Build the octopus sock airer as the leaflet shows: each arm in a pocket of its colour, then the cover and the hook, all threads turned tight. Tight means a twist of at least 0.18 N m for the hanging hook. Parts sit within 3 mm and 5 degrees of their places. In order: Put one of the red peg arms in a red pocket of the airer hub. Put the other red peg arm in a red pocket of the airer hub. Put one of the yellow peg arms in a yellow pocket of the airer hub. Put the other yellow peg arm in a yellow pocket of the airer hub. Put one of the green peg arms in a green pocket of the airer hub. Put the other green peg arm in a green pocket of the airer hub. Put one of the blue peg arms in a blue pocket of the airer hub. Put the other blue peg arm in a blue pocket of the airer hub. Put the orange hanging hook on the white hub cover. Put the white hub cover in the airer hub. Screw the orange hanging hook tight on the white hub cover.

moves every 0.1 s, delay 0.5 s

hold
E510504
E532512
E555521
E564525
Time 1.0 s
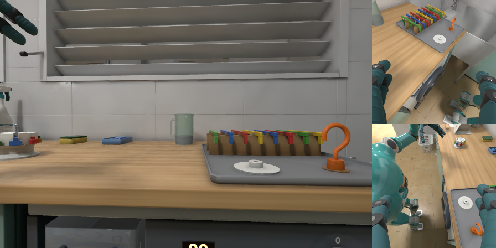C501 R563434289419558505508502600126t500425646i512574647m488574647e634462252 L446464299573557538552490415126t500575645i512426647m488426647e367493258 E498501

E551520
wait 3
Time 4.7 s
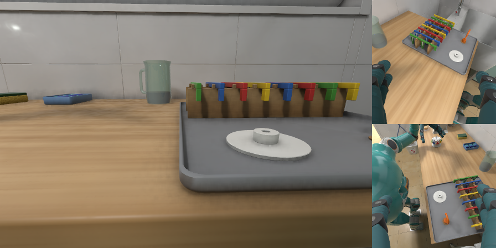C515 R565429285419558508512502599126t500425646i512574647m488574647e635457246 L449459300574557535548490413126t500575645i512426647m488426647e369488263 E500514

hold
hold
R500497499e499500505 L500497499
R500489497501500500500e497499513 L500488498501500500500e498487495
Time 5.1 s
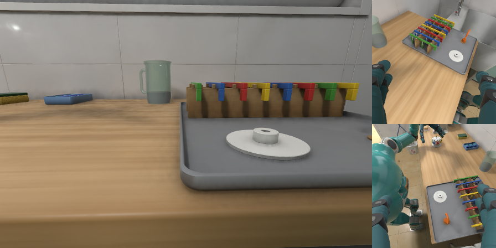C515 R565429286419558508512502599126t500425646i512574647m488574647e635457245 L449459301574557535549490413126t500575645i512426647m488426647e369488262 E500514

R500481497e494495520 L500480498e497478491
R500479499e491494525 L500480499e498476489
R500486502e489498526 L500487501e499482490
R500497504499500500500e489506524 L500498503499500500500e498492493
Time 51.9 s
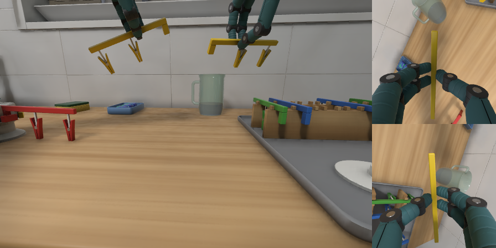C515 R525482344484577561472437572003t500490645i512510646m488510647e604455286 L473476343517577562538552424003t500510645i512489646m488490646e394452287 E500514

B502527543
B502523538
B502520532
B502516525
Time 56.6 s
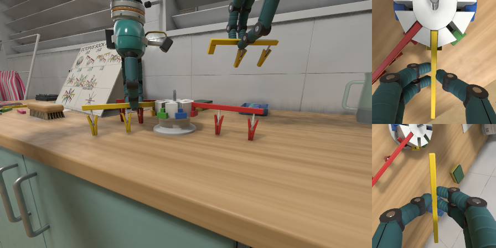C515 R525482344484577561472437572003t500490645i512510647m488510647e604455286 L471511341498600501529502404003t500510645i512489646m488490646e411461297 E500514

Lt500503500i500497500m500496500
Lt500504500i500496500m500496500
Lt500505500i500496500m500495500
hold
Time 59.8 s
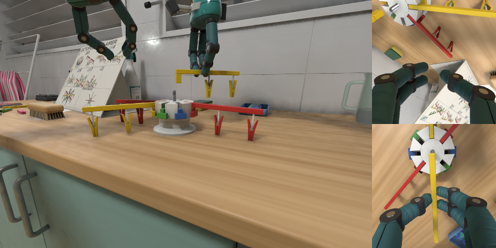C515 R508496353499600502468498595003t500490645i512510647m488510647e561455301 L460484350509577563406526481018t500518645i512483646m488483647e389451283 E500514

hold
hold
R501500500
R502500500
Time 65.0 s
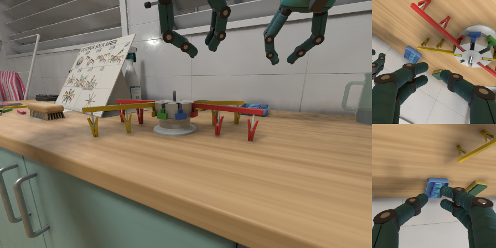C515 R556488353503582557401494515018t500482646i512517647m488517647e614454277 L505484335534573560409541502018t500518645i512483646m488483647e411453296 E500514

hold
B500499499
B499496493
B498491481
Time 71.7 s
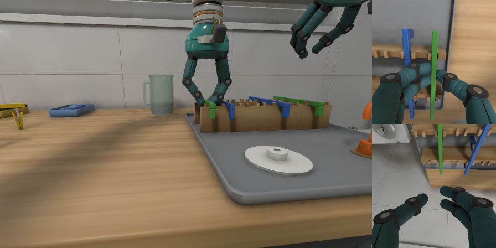C515 R567484352504572569401513493018t500482646i512517647m488517647e622453266 L509510347500600500401501488003t500510645i512489646m488490647e450461302 E500514

L500476500
L500465500e506478496
L500459500500497500500
L499458498503486498500
L499465495506474496500
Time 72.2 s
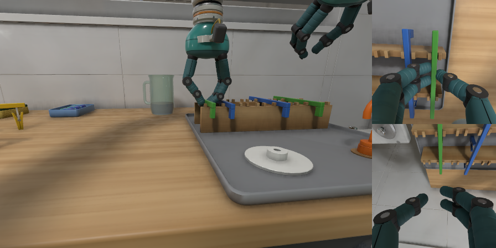C515 R567484352504572569401513493018t500482646i512517647m488517647e622453266 L509509347500600500401500488003t500510645i512490646m488490647e450460302 E500514

L498476494507465493500
L498486492508461490500e469492500
L498490492507458488500e468494499
R500501500499500500500 L498490492506458486500e471494498
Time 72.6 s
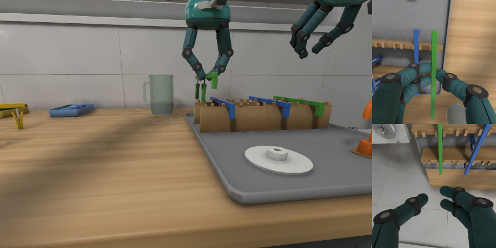C515 R567484352504572569401513493018t500482646i512517647m488517647e622453266 L509494347501600501401501484003t500510645i512489646m488490647e452452300 E500514

R500504500492500500500 L498491492505458484500e472495497
R500507499484500501500 L498491491504459483500
R500511499474500502500 L498491492502459481500
R500518499465500502500 L498491492501460480500
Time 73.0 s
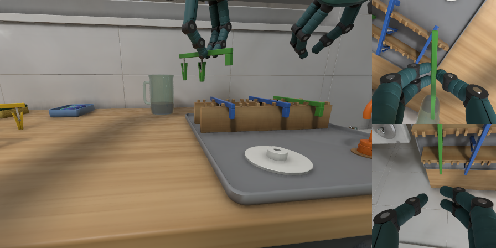C515 R567484352504572569401513493018t500482646i512517647m488517647e622453266 L508484344509598515424516437003t500510645i512489646m488490647e443447300 E500514

R499524499461500502500 L498490492501461478500
R499529499464499502500 L498491492500462477500e481497495
R500528499475500502500 L498491492499463475500
R501523499488500501500 L498490492499464474500
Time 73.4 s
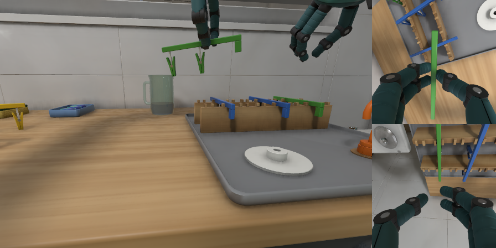C515 R567487352503583556401510491018t500482646i512517647m488517647e620452269 L508480341518594531479534408003t500510645i512489646m488490647e431444298 E500514

R501514499496500500500 L498491492498466473500
L499492493497469473500
R500501501 L499494495497476479500
L499496496498484486500e495499498
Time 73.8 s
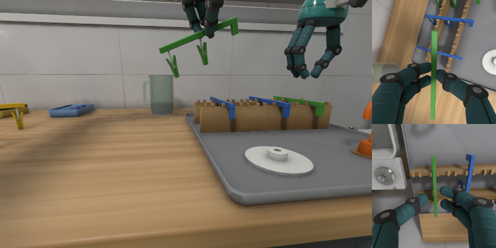C515 R566498350500600506401501487018t500482646i512517647m488517647e607455283 L507476338526586545543531415003t500510645i512489646m488490647e422444297 E500514

L500498498499492493500
hold
L500500500
hold
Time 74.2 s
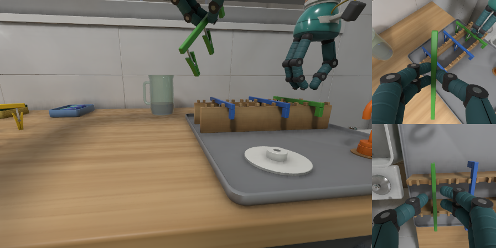C515 R566503350500600500401500487018t500482646i512517647m488517647e604458286 L507472335533575557584504446003t500510645i512489646m488490647e415446295 E500514

hold
hold
R500509506500501500500
R499518511
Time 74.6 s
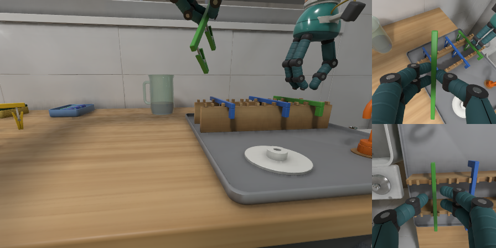C515 R566503350500600500401500487018t500482646i512517647m488517647e604458287 L506471335534573559589495455003t500510645i512489646m488490647e414445295 E500514

R499522509
R500519505
R500512501
hold
R499500500
L500500500500500499500
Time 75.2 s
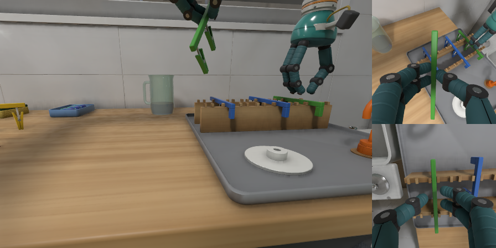C515 R566507352500600500401500488018t500482646i512517647m488517647e603460288 L506471335534573559589495455003t500510645i512489646m488490647e414445295 E500514

hold
hold
hold
Rt500505500i500495500m500495500
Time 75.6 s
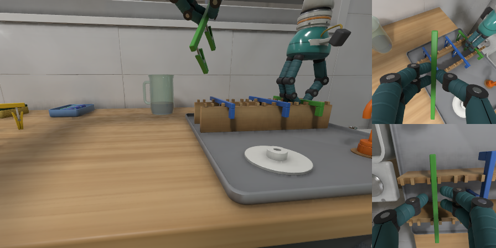C515 R566512353500600500401500488018t500482646i512517647m488517647e603462288 L506471335534573559589495455003t500510645i512489646m488490647e414445295 E500514

hold
Rt500505500i500494500m500495500
Rt500505500i500494500m500494500
Rt500505500i500494500m500494500
Rt500501500i500497500m500494500
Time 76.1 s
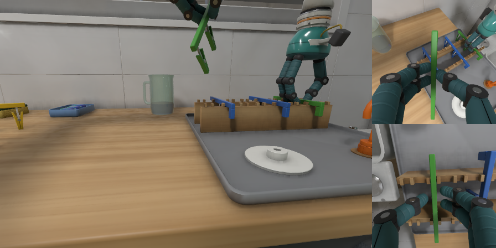C515 R566512353500600500401500488017t500482646i512517647m488517647e603462288 L506471335535573559589494455003t500510645i512489646m488490647e414446295 E500514

Rt500504498i500497498m500497498
Rt500508496i500494497m500495497
Rt500512494i500491496m500493496
Rm500492496
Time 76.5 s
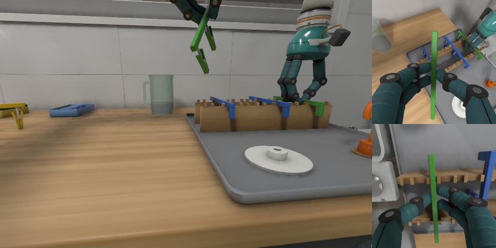C515 R566512353500600500401500488006t500488646i512511647m488511647e603462288 L506471335535573559589494455003t500510645i512489646m488490647e414446295 E500514

hold
Ri500491496
hold
hold
hold
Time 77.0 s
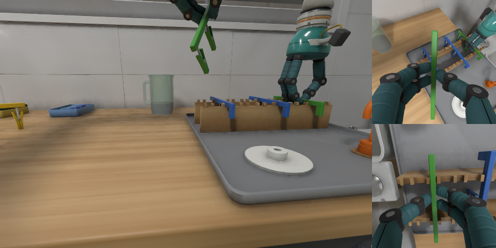C515 R566512353500600500401500488003t500489645i512510647m488510647e603462288 L506471335535573559589494455003t500510645i512489646m488490647e414446295 E500514

hold
hold
hold
R500493500e499494500
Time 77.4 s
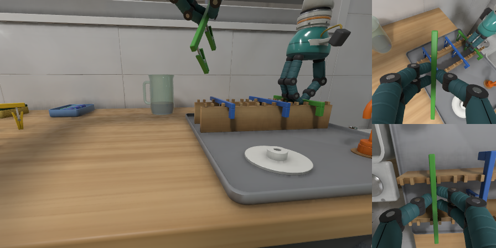C515 R566512353500600500401500488003t500490645i512510647m488510646e603462288 L506471335535573559589494455003t500510645i512489646m488490647e414446295 E500514

R500480500e498487499
R500467500
R500459500
R492458492504506500500
R480461480511516502500
R470471469517525504500
R464481462521529508500
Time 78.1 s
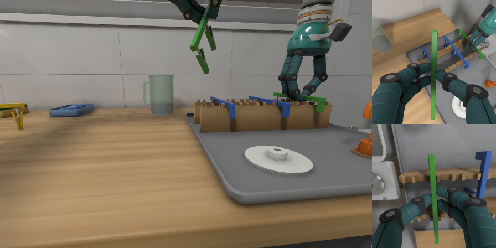C515 R566508353500600500401500488003t500490645i512510647m488510646e602460288 L506471335535573559589494455003t500510645i512489646m488490647e414446295 E500514

R464489463520528510500e521492479
R471493472515522509500e510492488 Li500508496
R481495482510515507500e505494493
R491499492504507504500
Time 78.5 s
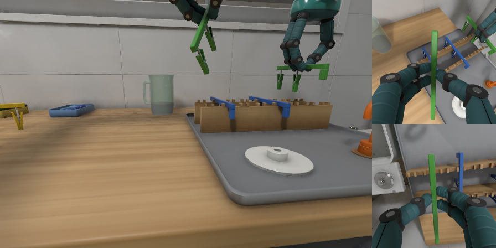C515 R562491350499600508400499499003t500490645i512510647m488510646e604452286 L506471335535573559589494455003t500510645i512489646m488490647e414446295 E500514

hold
R500500500
hold
B500501501
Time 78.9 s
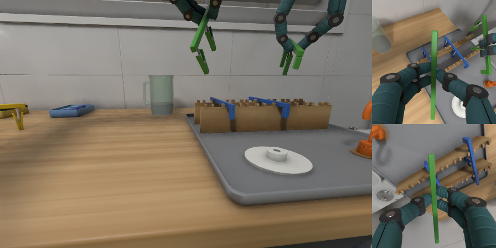C515 R548485336497593536407484534003t500490645i512510647m488510646e612449278 L506471335535573559589494455003t500510645i512489646m488490647e414446295 E500514

B501504505
B501508511
B502513517
B503518523
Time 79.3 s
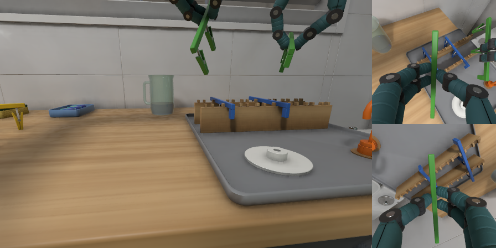C515 R545484334496592540410479539003t500490645i512510647m488510646e612448277 L506471335535573559589494455003t500510645i512490646m488490647e414446295 E500514

B503523529
B503527535
B504530539
B504532542
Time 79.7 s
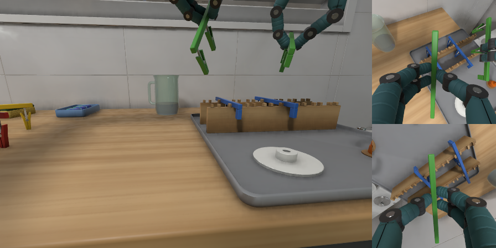C515 R545484334496592540410479539003t500490645i512510647m488510646e613448276 L507471335534573559589494455003t500510645i512490646m488490647e415446295 E500514

B504534545
B504536547
B504537549
B504537549
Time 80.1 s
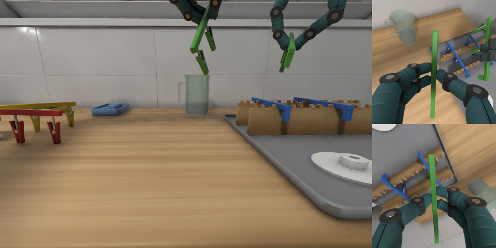C515 R545484334496592540410479539003t500490645i512510647m488510646e615448275 L506471335534573559589494455003t500510645i512490646m488490647e416446296 E500514

B505537549
B505536547
B504535545
B504532542
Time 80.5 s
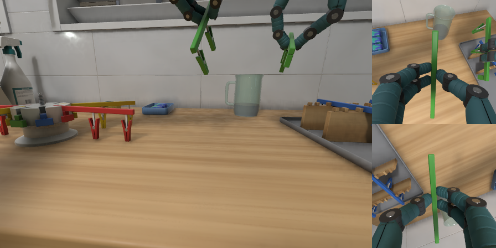C515 R545484334496592540410479539003t500490645i512510647m488510646e615448275 L506471335535573559589494455003t500510645i512490646m488490647e417446296 E500514

B504529538
B503525533
B503522528
B502517523
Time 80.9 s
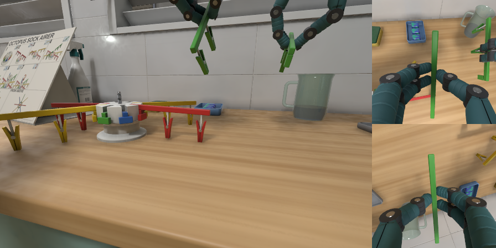C515 R545484334496592540410479539003t500490645i512510647m488510646e615448274 L506471335535573559589494455003t500510645i512490646m488490647e417446296 E500514

B502513517
B501508511
hold
hold
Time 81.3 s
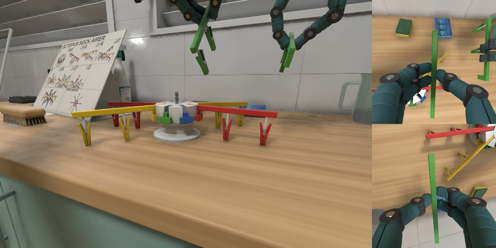C515 R545484334496592540410479539003t500490645i512510647m488510646e614448275 L506471335535573559589494455003t500510645i512490646m488490647e416446295 E500514

hold
L498504496493500504500
L494510493486500509500i500507498m500510496
L492517488477500515500
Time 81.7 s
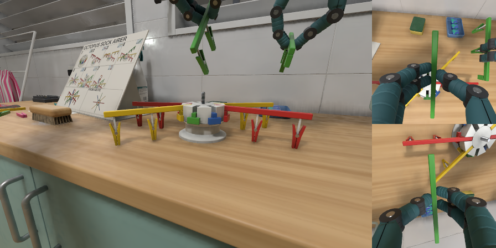C515 R545484334496592540410479539003t500490645i512510647m488510646e613448277 L506471335535573559589494455003t500510645i512490646m488490647e414446295 E500514

L491524484470500520500
L491531482467501522500
L491536483469501520500
L493534488479500513500
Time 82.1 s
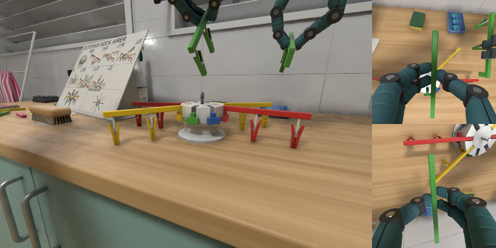C515 R545484334496592540410479539003t500490645i512510647m488510646e612448277 L506473333532578554589495455003t500510645i512490646m488490647e414445295 E500514

L497526495491500506500
L499514499
hold
L500500500
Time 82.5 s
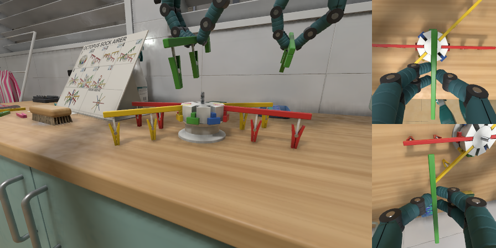C515 R545484334496592540410479539003t500490645i512510647m488510646e612448277 L501485325506599514589501455003t500510645i512489646m488490647e426445298 E500514

hold
L499501499
L496507494
L493514489499500500500
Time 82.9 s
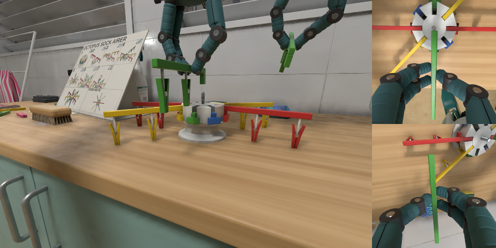C515 R545484334496592540410479539003t500490645i512510647m488510646e612448277 L500494323498600500589502455003t500510645i512489646m488490647e432450300 E500514

L493519489
L495520492
L498518496e494506500
L500515499
L500513501
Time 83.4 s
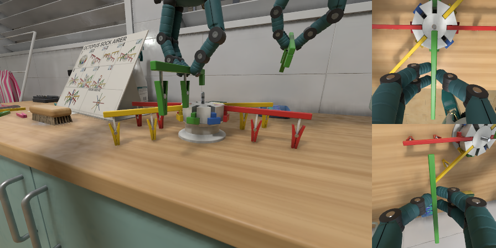C515 R545484334496592540410479539003t500490645i512510647m488510646e612448277 L499495322498600501589502455003t500510645i512489646m488490647e430451300 E500514

L500514501
L500514500
L501513499
L501508500
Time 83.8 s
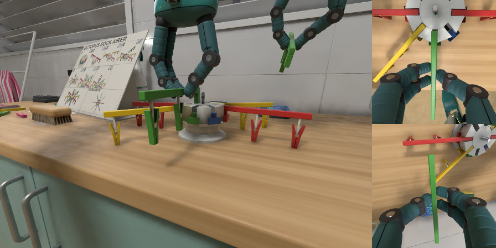C515 R545484334496592540410479539003t500490645i512510647m488510646e612448277 L497503318498600500589502455003t500510645i512489646m488490647e427455300 E500514

L500503500
hold
hold
hold
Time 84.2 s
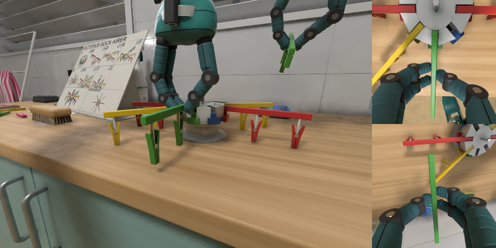C515 R545484334496592540410479539003t500490645i512510647m488510646e612448277 L497509319497600500589502455003t500510645i512490646m488490647e426458301 E500514

hold
L499500500
L498500500
hold
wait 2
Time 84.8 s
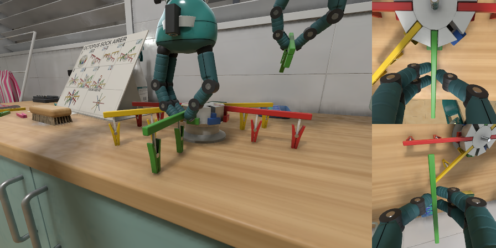C515 R545484334496592540410479539003t500490645i512510647m488510646e612448277 L497512319498600500589502455003t500510645i512489646m488490647e426459301 E500514

Lt500495498i500504498m500505498
Lt500501500i500501500m500501500
Lt500502500i500498500m500498500
Lt500502500i500497500m500497500
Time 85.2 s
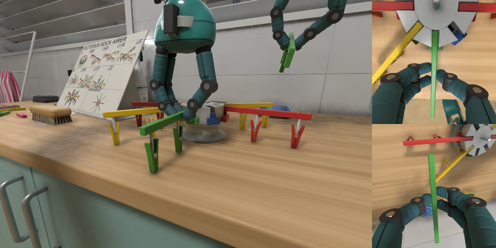C515 R545484334496592540410479539003t500490645i512510647m488510646e612448277 L497512319498600500589502455003t500510645i512490646m488490647e426459301 E500514

Lt500503500i500496500m500496500
Rt500510497i500490496m500491497 Lt500505500i500494500m500494500
Li500496500
hold
hold
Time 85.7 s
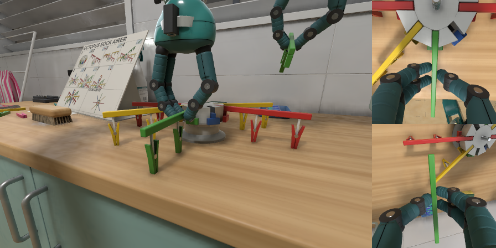C515 R545484334496592540410479539003t500490645i512510647m488510646e612448277 L497512319497600500589502455006t500512646i512489646m488490647e426459301 E500514

hold
hold
hold
hold
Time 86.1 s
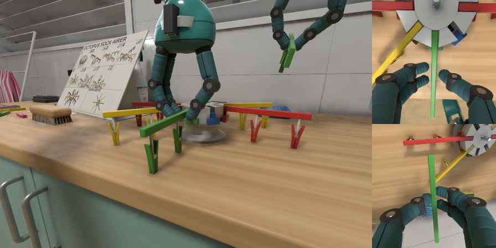C515 R545484334496592540410479539003t500489646i512510647m488510647e612448277 L497512319497600500589502455016t500517646i512484646m488484647e426459301 E500514

hold
L500494500
L500483500
L498473502502505499500
L495467507505515499500
L490471511507526499500
L487480514510536500500
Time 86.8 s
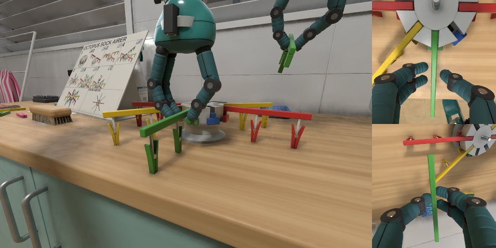C515 R545484334496592540410479539003t500489646i512510647m488510647e612448277 L497511319497600500589502455018t500518646i512483646m488483647e426459301 E500514

L486488516512540501500e480495494
L486491516513540503500e479495493
R496500503498500500500 L486491516514540505500
R488501507496500500500 L486491516515541507500
